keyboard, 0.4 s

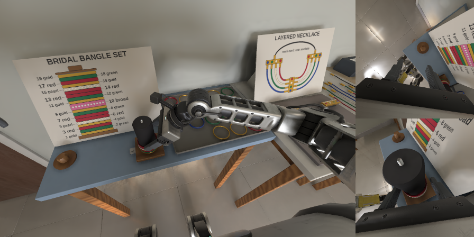R -93 382 261, -71 71 0, 0 0 100, 79. L -410 225 162, 0 100 0, 56 0 83, 60. Base. Head -11 48. Camera 452, 0 75 67, 100 0 0

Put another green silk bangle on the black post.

R> d65 r6 w26 e3
